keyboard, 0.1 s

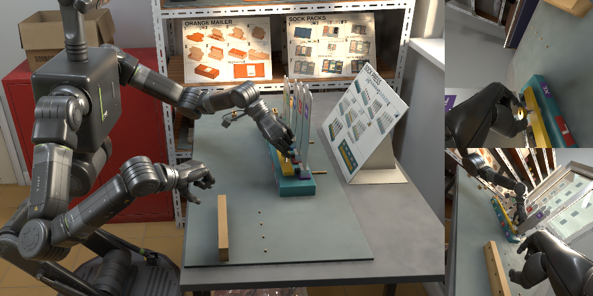R -75 655 952, 40 89 21, 56 -42 71, 22, tips 15 21 124, 15 73 126, 6 43 74, -10 40 66, -22 39 59. L 172 698 1219, 53 84 15, -29 1 96, 13, tips 15 -27 124, 15 -65 126, 7 -44 66, -10 -42 59, -21 -41 53. Base. Camera 807, -2 48 87, 100 4 0

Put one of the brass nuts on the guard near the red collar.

L> f2 x13
